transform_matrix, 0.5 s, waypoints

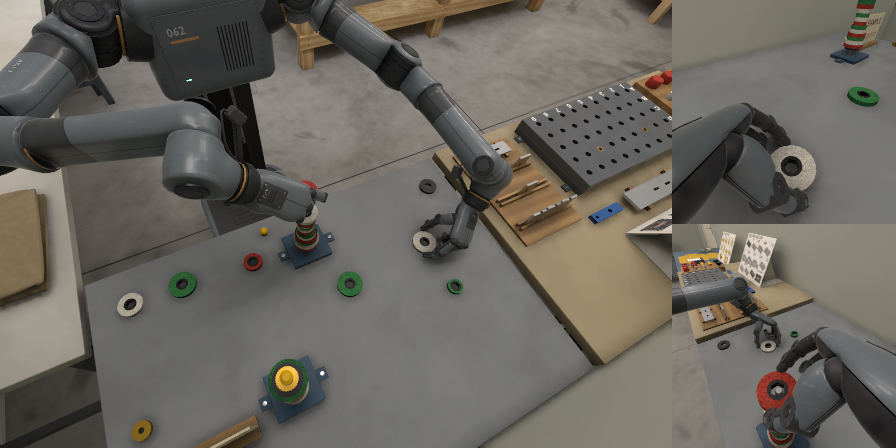R 541 30 1041, -41 40 -82, 78 62 -8, 30, tips 17 14 123, 26 77 125, 6 44 64, -14 43 57. L 660 317 813, -28 -50 -82, -91 40 7, 38, tips 18 -8 124, 27 -81 125, 6 -44 75, -13 -40 67. Camera 873 -102 1555, -42 27 -87, 45 89 6
right matrix: -0.477 0.779 -0.406 0.541 0.671 0.622 0.404 0.030 0.568 -0.079 -0.820 1.041; gripper: 0.030; thumb: 0.017 0.014 0.123; index: 0.026 0.077 0.125; middle: 0.006 0.044 0.064; ring: -0.014 0.043 0.057
left matrix: -0.293 -0.913 -0.283 0.660 -0.765 0.402 -0.503 0.317 0.573 0.069 -0.817 0.813; gripper: 0.038; thumb: 0.018 -0.008 0.124; index: 0.027 -0.081 0.125; middle: 0.006 -0.044 0.075; ring: -0.013 -0.040 0.067

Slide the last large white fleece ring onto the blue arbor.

right matrix: -0.476 0.779 -0.407 0.542 0.670 0.622 0.406 0.030 0.569 -0.080 -0.818 0.999; gripper: 0.015; thumb: 0.018 0.022 0.123; index: 0.025 0.070 0.124; middle: 0.006 0.044 0.065; ring: -0.013 0.043 0.057
left matrix: -0.293 -0.913 -0.283 0.660 -0.765 0.402 -0.503 0.316 0.573 0.069 -0.817 0.810; gripper: 0.023; thumb: 0.017 -0.013 0.124; index: 0.026 -0.073 0.124; middle: 0.006 -0.044 0.071; ring: -0.013 -0.040 0.063
